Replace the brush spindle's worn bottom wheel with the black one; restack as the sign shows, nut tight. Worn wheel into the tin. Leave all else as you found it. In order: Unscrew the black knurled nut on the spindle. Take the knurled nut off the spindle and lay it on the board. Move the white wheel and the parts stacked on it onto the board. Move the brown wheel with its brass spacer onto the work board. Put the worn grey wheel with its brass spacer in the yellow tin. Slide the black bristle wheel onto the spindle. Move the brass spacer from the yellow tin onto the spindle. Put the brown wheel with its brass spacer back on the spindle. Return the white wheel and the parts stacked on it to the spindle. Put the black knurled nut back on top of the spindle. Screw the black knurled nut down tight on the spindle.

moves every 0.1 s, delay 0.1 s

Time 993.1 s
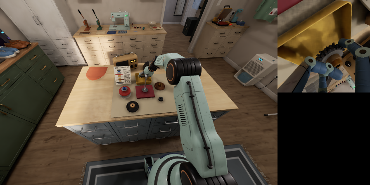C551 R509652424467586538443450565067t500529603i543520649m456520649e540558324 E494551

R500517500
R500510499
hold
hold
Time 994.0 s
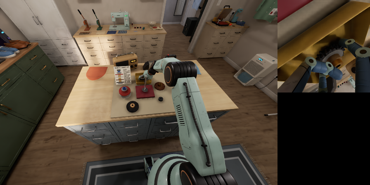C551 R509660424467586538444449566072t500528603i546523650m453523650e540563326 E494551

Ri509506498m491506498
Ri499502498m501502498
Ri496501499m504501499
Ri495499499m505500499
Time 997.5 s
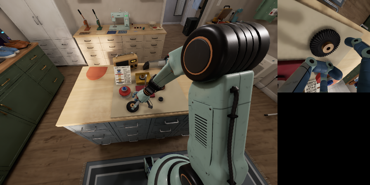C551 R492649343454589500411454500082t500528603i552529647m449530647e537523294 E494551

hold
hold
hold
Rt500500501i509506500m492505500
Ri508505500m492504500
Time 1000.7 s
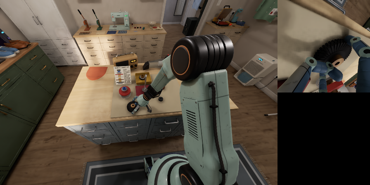C551 R492662343453588500412453499084t500528600i555527649m446527649e535531303 E494551

Rt500499498
Rt500499497
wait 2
R500492500
R500480500
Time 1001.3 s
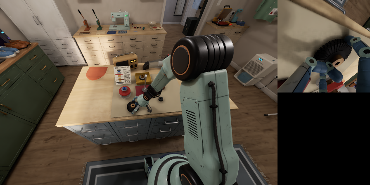C551 R492662343453588500412453499084t500527598i555528649m446528650e535531303 E494551

R501467503500502500500
R504458506500504501500
R508453512500505501500
R510453516500507501500
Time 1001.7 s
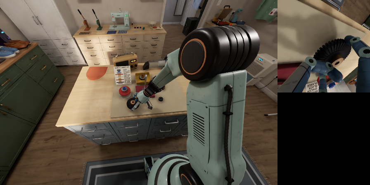C551 R493646345453588502412453503083t500527598i555527649m446527650e539522292 E494551

R511453519500508501500
R512452519500509501500
R513453518500509501500
R513454519500508501500
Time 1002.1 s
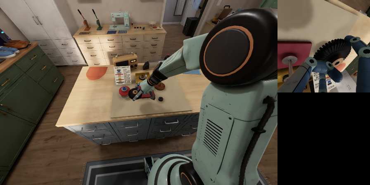C551 R498626353452587508414452513083t500527598i555527649m446527650e543515282 E494551

R514455522500508501500
R516459525500509501500
R520466530500509501500
R524473535500509501500
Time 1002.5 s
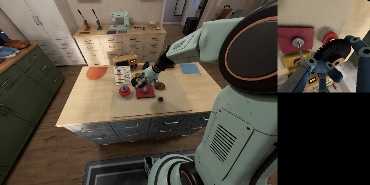C551 R504609361452587513416451523083t500527598i555527649m446527650e545513278 E494551

R525488537500509501500
R525500537501508501500
R516511525501505500500
R506517509
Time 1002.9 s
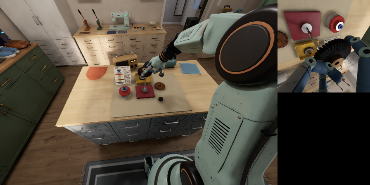C551 R514602377453586519420450534083t500527598i555527649m446527650e548517285 E494551

R502512501
hold
R500500500
hold
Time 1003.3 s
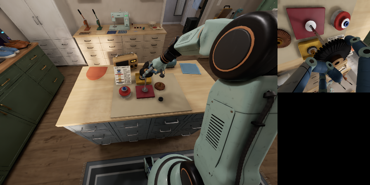C551 R516607380454586520421450535083t500527598i555527649m446527650e548518288 E494551

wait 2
R500501500
R499502501499500499500
R499502501499500498500
R500502500
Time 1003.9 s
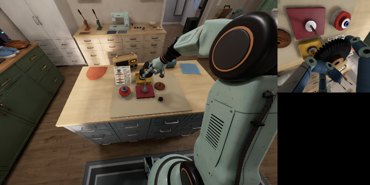C551 R516608380454587520421450535083t500527598i555527649m446527650e548519289 E494551

R500503499
R500504500
R500505500
R500505500
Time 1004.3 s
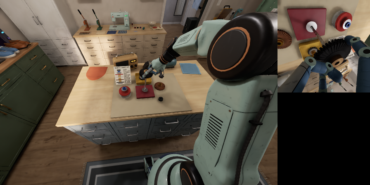C551 R516609380455587519420451535083t500527598i555527649m446527650e548519289 E494551

R500504500
R500505500
R500505500
R500505500
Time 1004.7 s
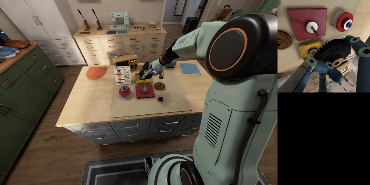C551 R516611380455587519420451535083t500527598i555527649m446527650e548519290 E494551

R500505500
R500505500
R500505500
R500505499
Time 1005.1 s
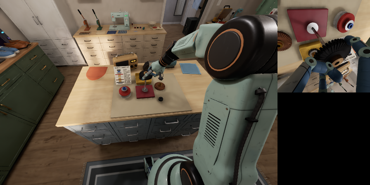C551 R516614380455587519420451535083t500527598i555527649m446527650e548520291 E494551

R500504499
R500504500
R500503501
R500502500
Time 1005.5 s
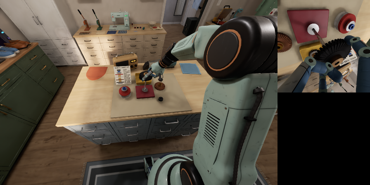C551 R516616380455587519420451535083t500527598i555527649m446527650e548521292 E494551

hold
hold
hold
R500510500
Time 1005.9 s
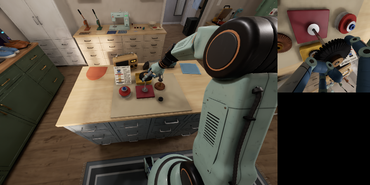C551 R516616380455587519420451535083t500527598i555527649m446526650e548521292 E494551

R500521500
R500529500
R500531500
R500533500
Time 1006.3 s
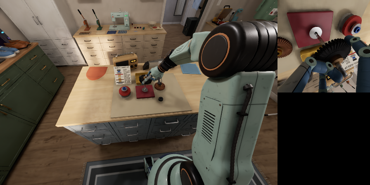C551 R516627380455587519420451535083t500527598i555527649m446526650e547524296 E494551

R500533500
R500533500
R500534500
R500533499
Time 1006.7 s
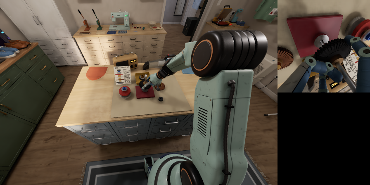C551 R516640380455587519420451535083t500527598i555527649m446526650e547528302 E494551

R500531499
R501524499
R501514500
R500507500
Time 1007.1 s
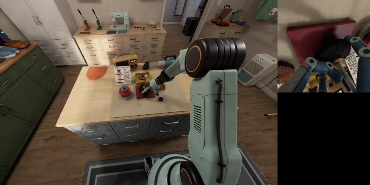C551 R516652380455587519420451535083t500527598i555527649m446526650e547535308 E494551

hold
hold
R500500500
Rt500501502i507504500m493504500
Ri508505499m492505499
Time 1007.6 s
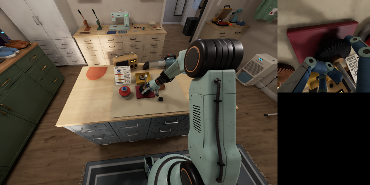C551 R516653380455587520420451535083t500527598i555527650m446527650e547535309 E494551

Rt500501502i510506498m490506498
Rt500501502i510506498m490507498
Ri505505498m495505498
Rt500499498i501504499m499504499
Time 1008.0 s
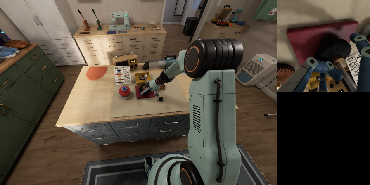C551 R516653380455587520420451535102t500528601i566534648m434534648e547535309 E494551

Ri498502499m502502499
Rt500499497
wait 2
R506491498t500499499
R513481495
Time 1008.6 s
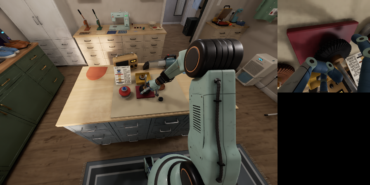C551 R516653380455587520420451535101t500527598i565537647m436537647e547535309 E494551

R527477493500501500500
R539479495500502501500t500500501
R541486512501505502500
R538492531501507502500
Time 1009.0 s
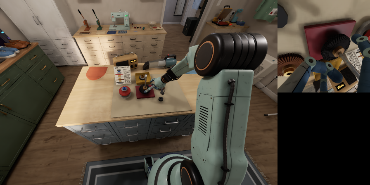C551 R527644378455587521421451536101t500526597i565537647m436537647e552530303 E494551

R533496543501509502500
R528498546501510502500t500499498
R512498546502510503500
R494497546503511503500t500499498
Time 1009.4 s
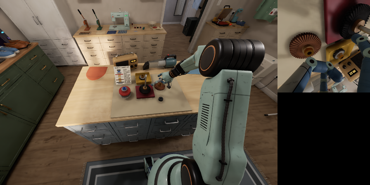C551 R541642394455585527428448545101t500526598i565537647m436537647e559536309 E494551

R474497541503511503500
R459498534503511502500
R452498529503510502500
R450498527503509502500
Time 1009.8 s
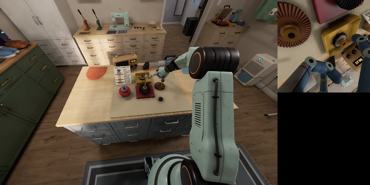C551 R532641412457583536438443554100t500525596i565537647m436537647e555544316 E494551

R452501526503509502500t500501501
R455505525503508502500
R468512517503506502500
R483517508t500501502
